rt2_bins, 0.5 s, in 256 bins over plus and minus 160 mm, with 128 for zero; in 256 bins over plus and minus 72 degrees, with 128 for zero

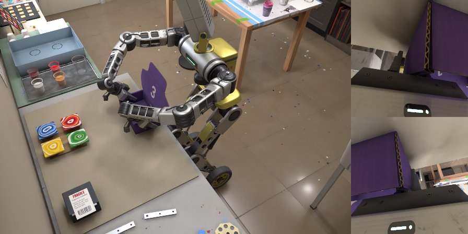R 401 -116 44, -67 2 -74, -2 -100 0, 9. L 388 103 37, -63 -1 -78, 1 -100 1, 35. Base. Camera 783 1089 1196, -32 -61 -72, -88 47 0

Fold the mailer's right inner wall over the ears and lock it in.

0 168 148 127 127 122 133 255 175 149 159 129 111 133 167 128 128 128
